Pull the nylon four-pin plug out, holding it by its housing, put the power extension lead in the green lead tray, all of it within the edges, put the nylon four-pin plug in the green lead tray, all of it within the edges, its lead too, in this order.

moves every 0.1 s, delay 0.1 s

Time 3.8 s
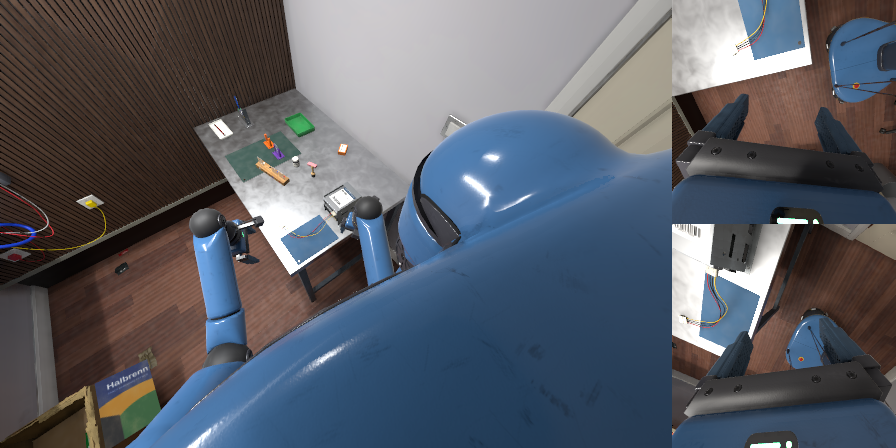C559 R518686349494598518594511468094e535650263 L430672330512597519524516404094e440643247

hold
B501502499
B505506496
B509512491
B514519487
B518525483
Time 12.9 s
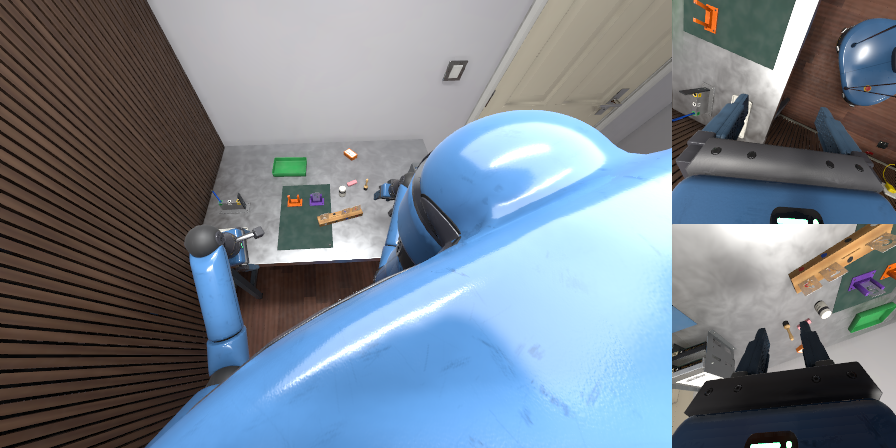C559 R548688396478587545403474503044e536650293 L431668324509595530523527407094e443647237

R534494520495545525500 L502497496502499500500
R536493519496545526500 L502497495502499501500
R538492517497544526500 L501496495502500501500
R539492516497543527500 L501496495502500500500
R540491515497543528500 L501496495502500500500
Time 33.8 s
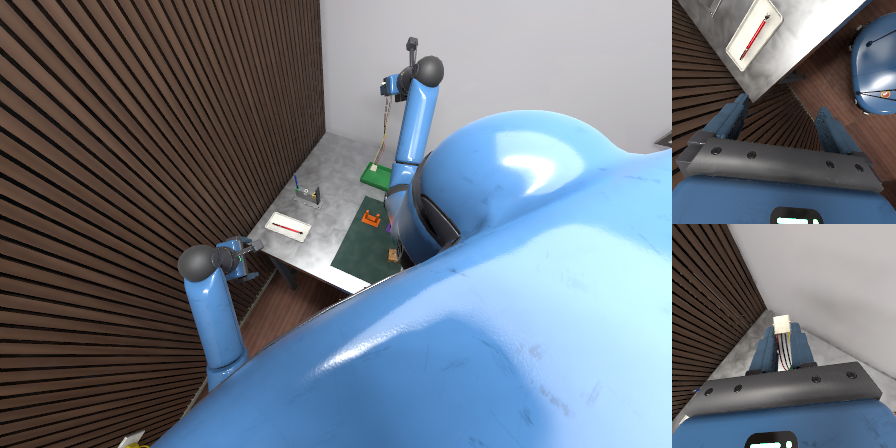C559 R542606447477558578596500529021e544625342 L433662316507591541523538411094e445650226

hold
hold
hold
hold
hold
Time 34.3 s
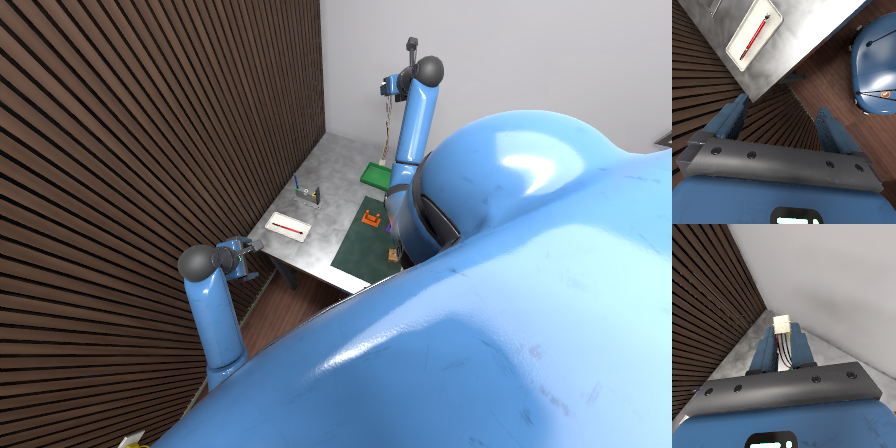C559 R542606447477558578596500529021e544625342 L433662316507591541523538411094e445650226

hold
hold
hold
hold
hold
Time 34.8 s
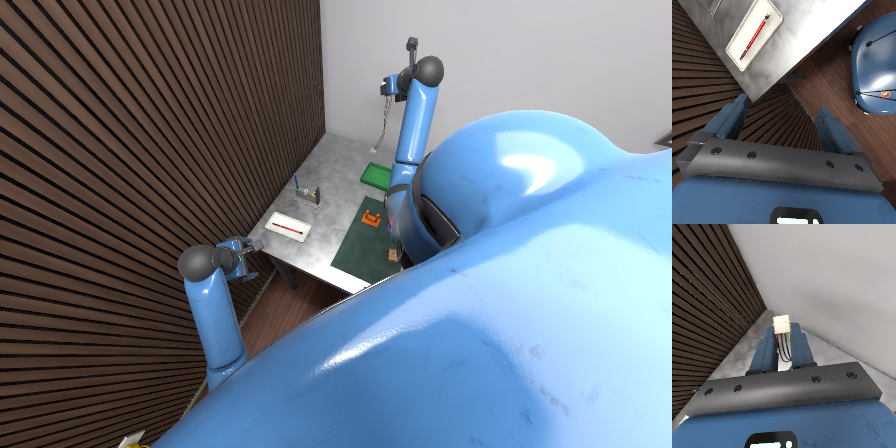C559 R542606447477558578596500529021e544625342 L433662316507591541523538411094e445650226

hold
hold
hold
hold
hold
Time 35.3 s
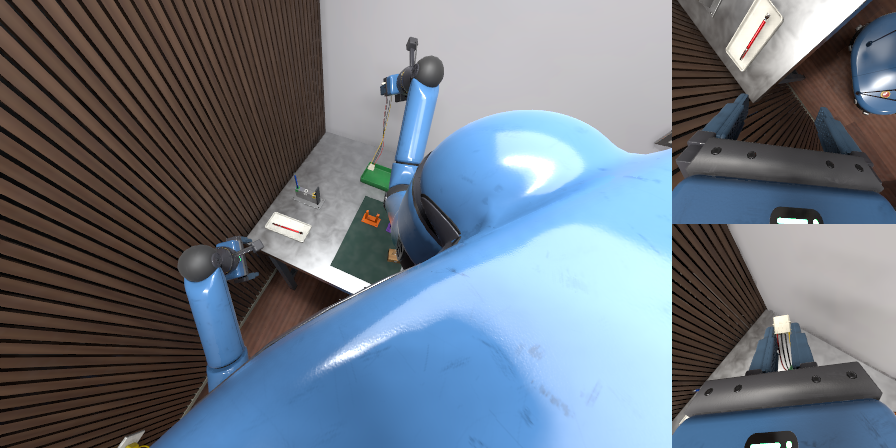C559 R542606447477558578596500529021e544625342 L433662316507591541523538411094e445650226

hold
hold
hold
hold
hold
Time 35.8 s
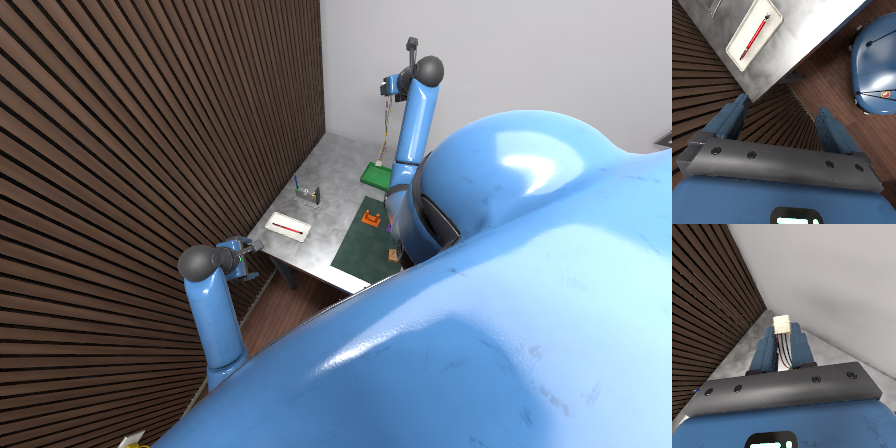C559 R542606447477558578596500529021e544625342 L433662316507591541523538411094e445650226

hold
hold
hold
hold
hold
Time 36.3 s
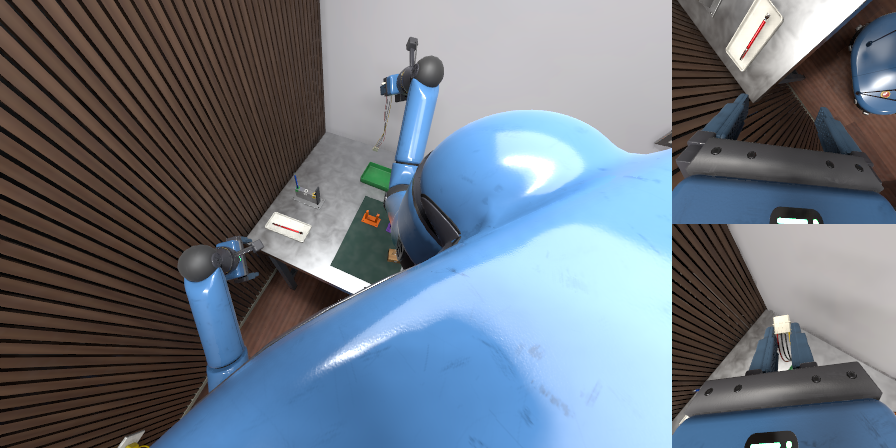C559 R542606447477558578596500529021e544625342 L433662316507591541523538411094e445650226

hold
hold
hold
hold
hold
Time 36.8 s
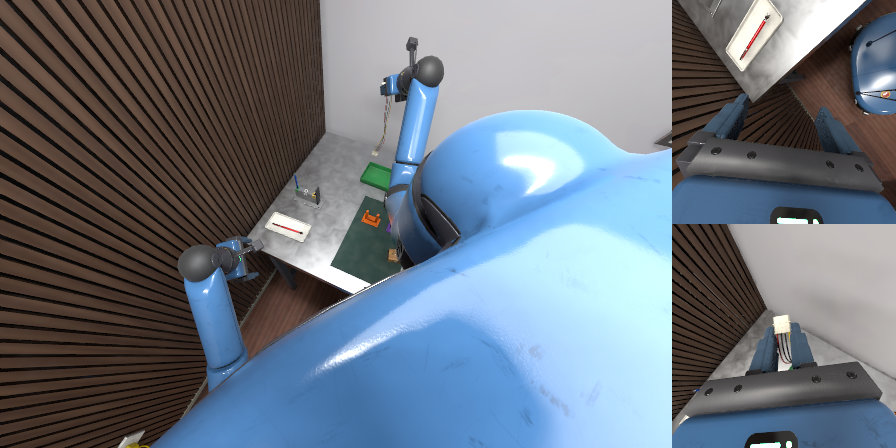C559 R542606447477558578596500529021e544625342 L433662316507591541523538411094e445650226

hold
hold
hold
hold
hold
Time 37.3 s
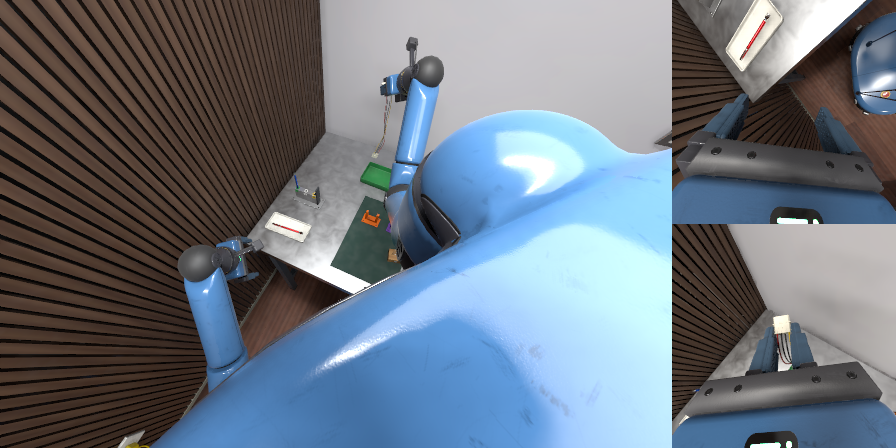C559 R542606447477558578596500529021e544625342 L433662316507591541523538411094e445650226

hold
hold
hold
hold
hold
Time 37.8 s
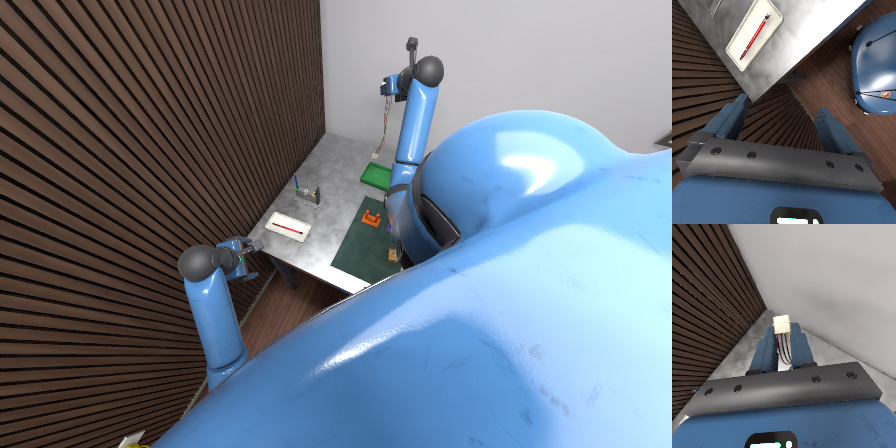C559 R542606447477558578596500529021e544625342 L433662316507591541523538411094e445650226

hold
hold
hold
hold
hold
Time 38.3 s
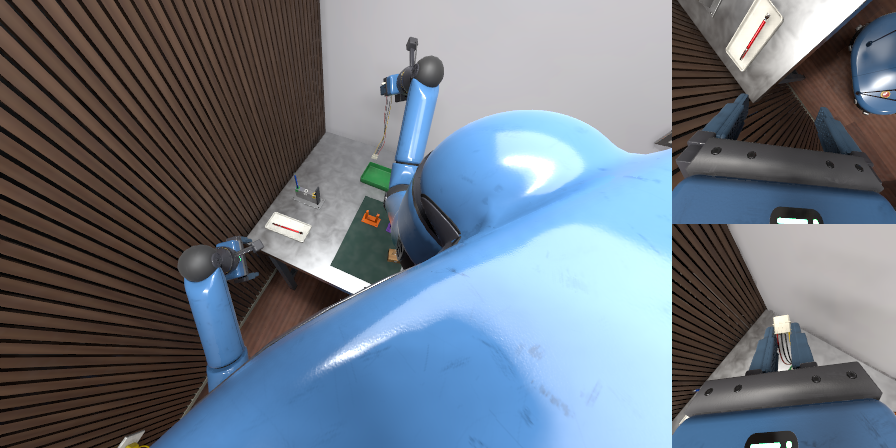C559 R542606447477558578596500529021e544625342 L433662316507591541523538411094e445650226

R496500494
R493500488499500500500
R490503485
R490507485499500499500
R493516489
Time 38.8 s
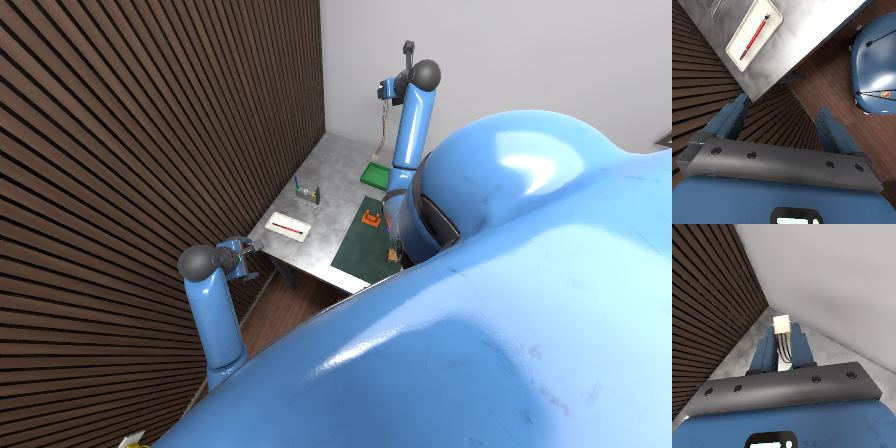C559 R539608442477559577596500528021e543627340 L433662316507591541523538411094e445650226

R497523495499500500500
R499527498
R499527499
R499526498
R499525498
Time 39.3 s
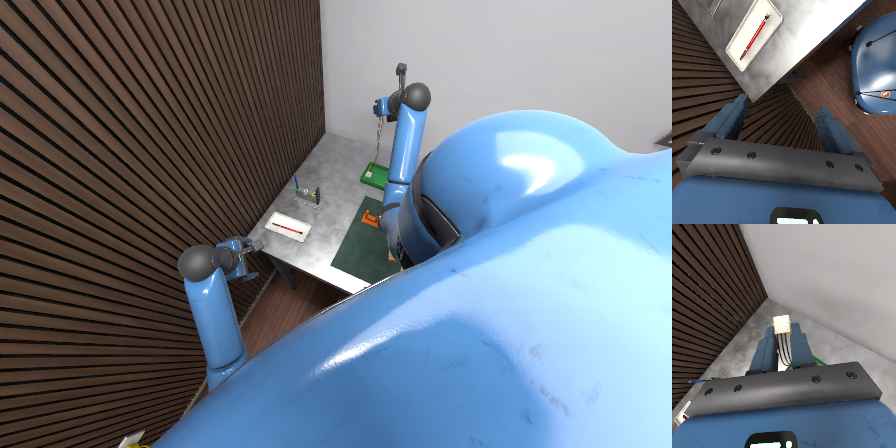C559 R537621440477560577596500528021e540633333 L433662316507591541523538411094e445650226

R497523498
R496519499
R495517500499501500500
R495517500
R498518498499500499500
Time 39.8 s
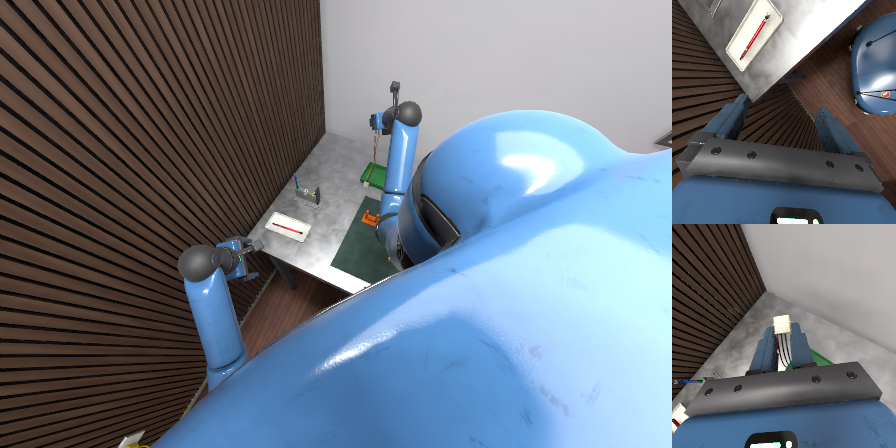C559 R535632439478561576596500528021e539637327 L433662316507591541523538411094e445650226

R503519495
R510522493
R516525491
R521529491499500500500
R524534493498500500500
